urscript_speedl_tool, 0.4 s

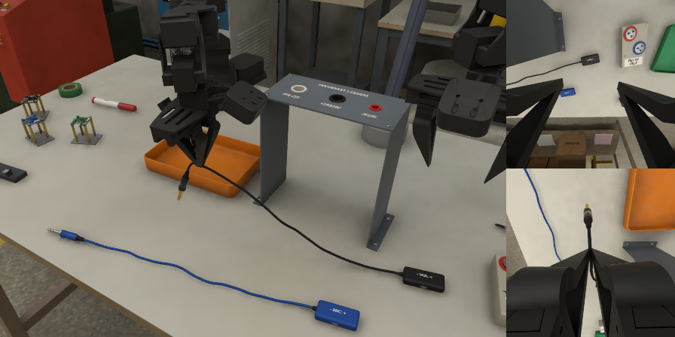R -86 382 548, 5 100 2, 46 -4 89, 2. L 254 314 433, 2 100 -2, 83 -3 -56, 66. Camera 531, -1 59 81, 100 1 0

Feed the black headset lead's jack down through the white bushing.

speedl(in_tool([-0.009, 0.004, -0.028, 0.04, -0.07, 0.10]), a=5) # right
rq_move(255) # right
speedl(in_tool([0.000, 0.000, 0.000, 0.00, 0.00, 0.00]), a=5) # left
rq_move(0) # left
